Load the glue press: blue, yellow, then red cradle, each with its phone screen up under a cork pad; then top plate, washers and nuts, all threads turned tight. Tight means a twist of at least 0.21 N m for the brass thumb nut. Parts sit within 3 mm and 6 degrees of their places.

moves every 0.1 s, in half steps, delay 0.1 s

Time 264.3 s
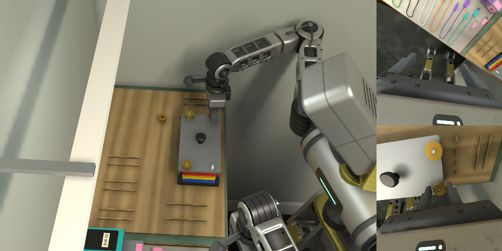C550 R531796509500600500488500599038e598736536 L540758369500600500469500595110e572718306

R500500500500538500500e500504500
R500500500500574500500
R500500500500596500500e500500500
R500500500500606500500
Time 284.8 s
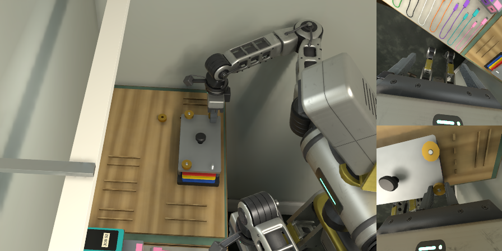C550 R531797509500600500503500600027e598736536 L540758369500600500469500595110e572718306

R500500500500574500500
R500500500500592500500
R500500500500602502500e504498499
R500500500500604502500
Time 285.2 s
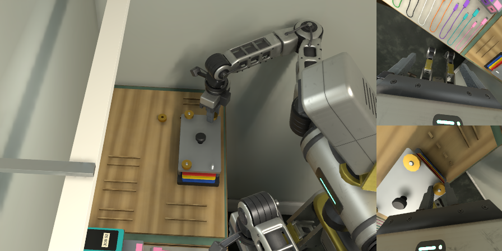C550 R531797509500600500559500581027e598736536 L540758369500600500469500595110e572718306

R500500500500604500500e500504500
R500500500500604500500
R500500500502604500500
R500500500502604500500e502502502
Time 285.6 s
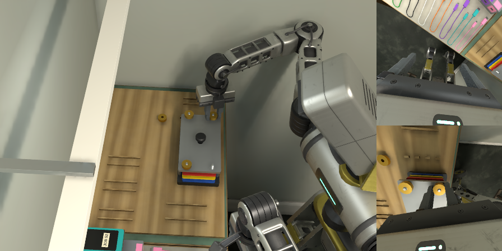C550 R531798509500600500599500514027e598736536 L540758369500600500469500595110e572718306

R500500500502604500500
R500500500502604500500
R500500500502604500500e502500502
R500500500502604500500
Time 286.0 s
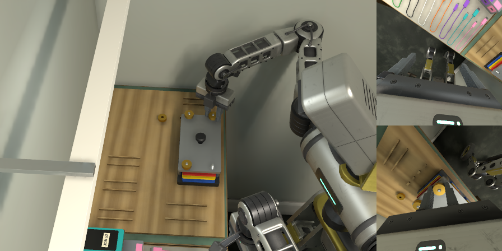C550 R531798509500600500579500439027e598736536 L540758369500600500469500595110e572718306

R500500500502604500500
R500500500502604500500e502502502
R500500500502606500500
R500500500502606500500
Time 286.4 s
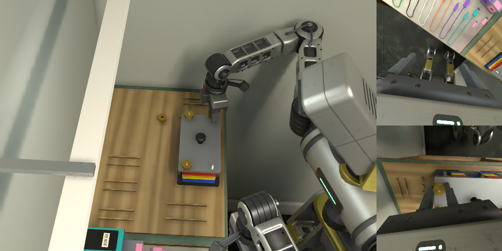C550 R531798509500600499512499401027e598736536 L540758369500600500469500595110e572718306

R500500500502604500500e498504500
R500500500502604500500
R500500500502604500500
R500500500500500500500e500500500
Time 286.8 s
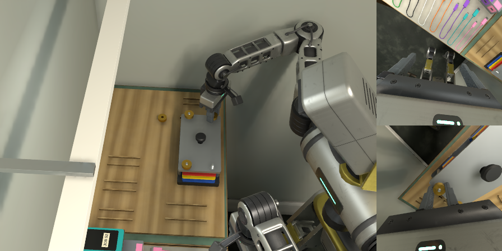C550 R531798509500600499438500421027e598736536 L540758369500600500469500595110e572718306

hold
hold
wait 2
R500500500500500500500
R500500500500514500500
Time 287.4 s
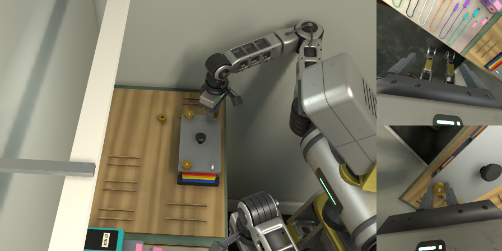C550 R531798509500600499445500416027e598736536 L540758369500600500469500595110e572718306

R500500500500532500500
R500500500502556500500
R500500500502574500500e502502502
R500500500500580500500
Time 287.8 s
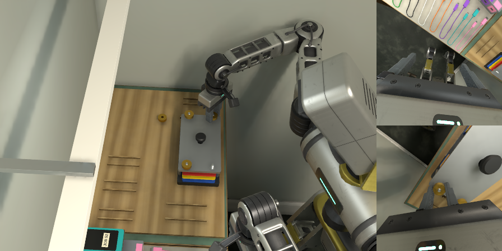C550 R531798509500600500429500430027e598736536 L540758369500600500469500595110e572718306

R500500500500578500500
R500500500500564500500
R500500500500546500508
R500500500500524500500
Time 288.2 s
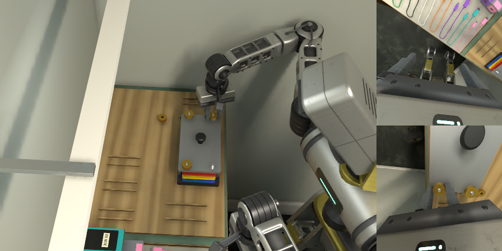C550 R531798509500600500403500476029e598736536 L540758369500600500469500595110e572718306

R500500500500508500500
Re500506500
hold
hold
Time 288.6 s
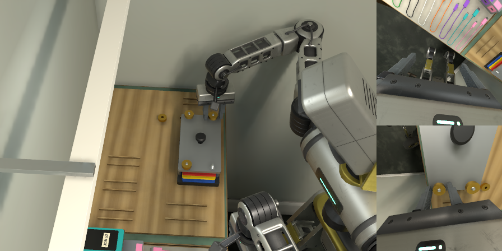C550 R531798509500600500401500487038e598736536 L540758369500600500469500595110e572718306

hold
hold
R500490500
R500480500
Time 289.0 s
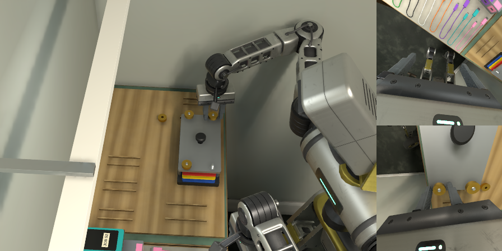C550 R531797509500600500401500487038e598736536 L540758369500600500469500595110e572718306

R500476500
R500474500500500500503
R496478501500496500500
R492484503500488500500
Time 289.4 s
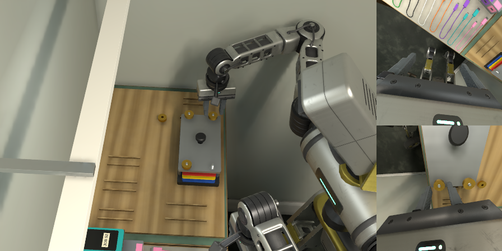C550 R531792509500600500401500487038e599736536 L540758369500600500469500595110e572718306

R479488506500480500500
R467490510500476500500
R458496514500470500500
R452500515500466500500
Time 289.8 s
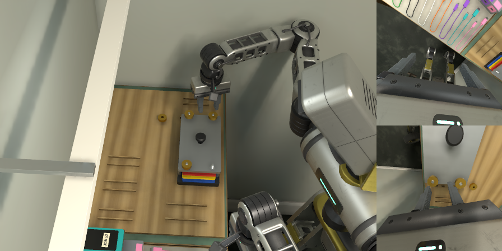C550 R526789511500600500404500471041e595736537 L540758369500600500469500595110e572718306

R452502515500464500500
R452504515502464500500
R450506517502464500500
R450508515500464500500
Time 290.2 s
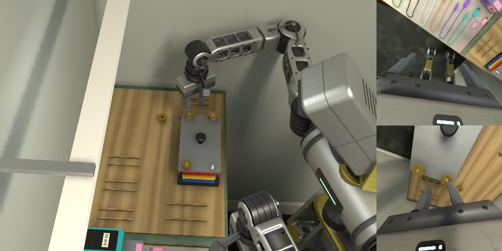C550 R515790514500600500416500446041e585737537 L540758369500600500469500595110e572718306

R452510515500466500500
R452512515500466502500
R452514515500464502500
R454518514500464500500
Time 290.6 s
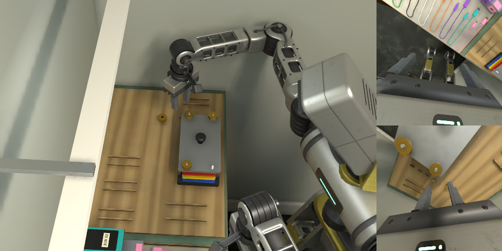C550 R504792518500600500434500425041e575738536 L540758369500600500469500595110e572718306

R456522514500464500500
R460526513500464502500
R466532512500464502500
R471538509500466500500
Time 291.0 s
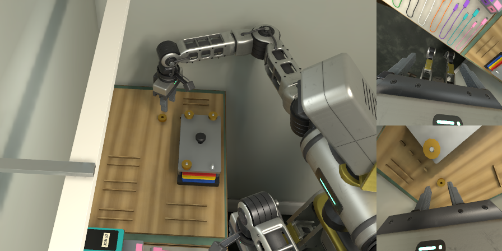C550 R495798521500600500457500410041e567739534 L540758369500600500469500595110e572718306

R479538506500470500500
R489532504500476500500
R496522503500484500500
R498514500500490502500
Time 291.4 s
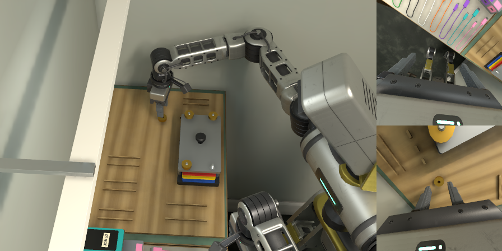C550 R491805522501600500477500403041e562741532 L540758369500600500469500595110e572718306

hold
hold
hold
R500500500
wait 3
R500506500
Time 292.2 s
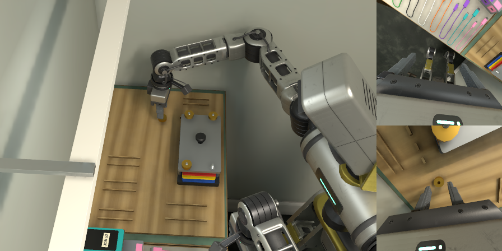C550 R491807522500600500480500402041e562741532 L540758369500600500469500595110e572718306

R500516500
R502528500
R502534502
R500530500
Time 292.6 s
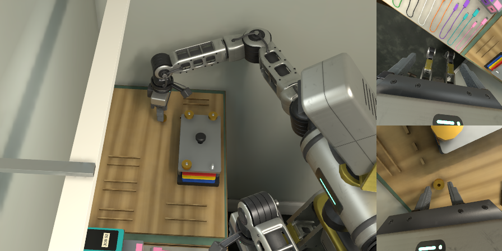C550 R491811522500600500480500402041e561741532 L540758369500600500469500595110e572718306

R500522500
R500516500
R500510500
R500506500
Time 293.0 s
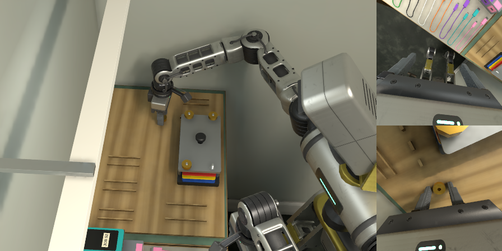C550 R491816522500600500480500402041e560742532 L540758369500600500469500595110e572718306

hold
hold
R500498500500500500460
hold
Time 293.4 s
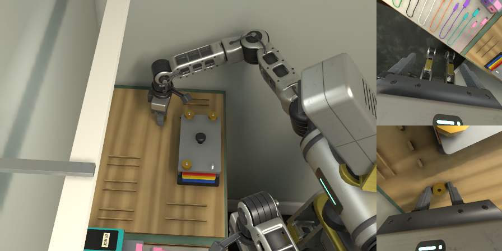C550 R491816522500600500480500402039e560742532 L540758369500600500469500595110e572718306

hold
hold
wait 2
R500492500
R500482500
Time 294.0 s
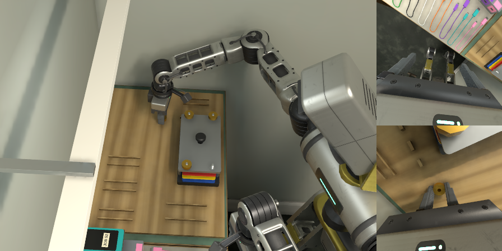C550 R491816522500600500480500402027e560742532 L540758369500600500469500595110e572718306

R500478500
R500478498500498500500
R502474498500494500500
R503466495500488498500
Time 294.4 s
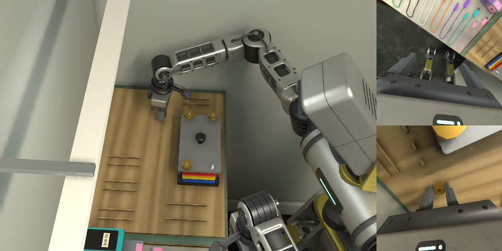C550 R491811522500600500481500402027e561741532 L540758369500600500469500595110e572718306

R509456484500480498500
R517448470500472500500
R527448459500468500500
R533452447500468500500
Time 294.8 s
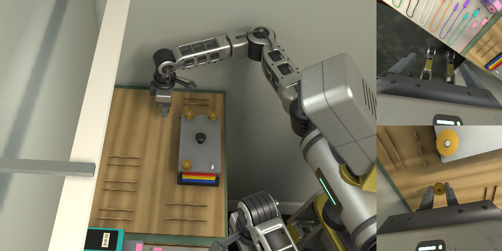C550 R494801517500600500498500400027e563740533 L540758369500600500469500595110e572718306

R536460441500466500500
R539466436500466498500
R541472434498466498500
R541476434498466500500
